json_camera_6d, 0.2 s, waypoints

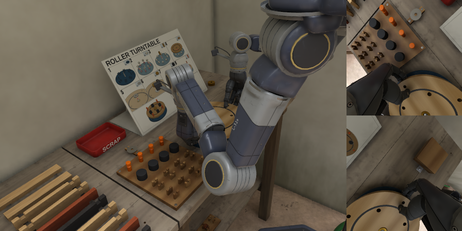R 206 -35 1084, -37 93 -8, 54 28 79, 16, tips 15 31 124, 24 62 125, 6 61 125, -10 43 56, -22 42 51. L 79 55 961, 55 28 79, 36 -93 8, 16, tips 14 -32 123, 23 -63 125, 6 -63 125, -10 -43 56, -22 -42 51. Base. Camera 1413, -9 -84 -53
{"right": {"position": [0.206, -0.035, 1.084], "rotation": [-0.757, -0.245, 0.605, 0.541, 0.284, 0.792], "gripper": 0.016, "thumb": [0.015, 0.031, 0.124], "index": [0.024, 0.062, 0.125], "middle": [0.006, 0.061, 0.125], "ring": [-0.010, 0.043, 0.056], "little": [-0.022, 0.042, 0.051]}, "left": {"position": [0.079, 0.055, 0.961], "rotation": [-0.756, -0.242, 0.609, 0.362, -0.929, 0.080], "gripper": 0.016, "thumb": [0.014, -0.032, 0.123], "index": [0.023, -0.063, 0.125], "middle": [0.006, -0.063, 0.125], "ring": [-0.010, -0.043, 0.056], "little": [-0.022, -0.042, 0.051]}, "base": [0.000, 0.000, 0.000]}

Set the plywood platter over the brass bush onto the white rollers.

{"right": {"position": [0.206, -0.035, 1.084], "rotation": [-0.757, -0.244, 0.606, 0.542, 0.283, 0.791], "gripper": 0.002, "thumb": [0.015, 0.032, 0.123], "index": [0.024, 0.061, 0.125], "middle": [0.006, 0.060, 0.125], "ring": [-0.010, 0.043, 0.056], "little": [-0.021, 0.042, 0.051]}, "left": {"position": [0.079, 0.055, 0.961], "rotation": [-0.756, -0.242, 0.609, 0.365, -0.927, 0.085], "gripper": 0.014, "thumb": [0.014, -0.032, 0.123], "index": [0.023, -0.063, 0.125], "middle": [0.006, -0.063, 0.125], "ring": [-0.010, -0.043, 0.056], "little": [-0.021, -0.041, 0.051]}, "base": [0.000, 0.000, 0.000]}
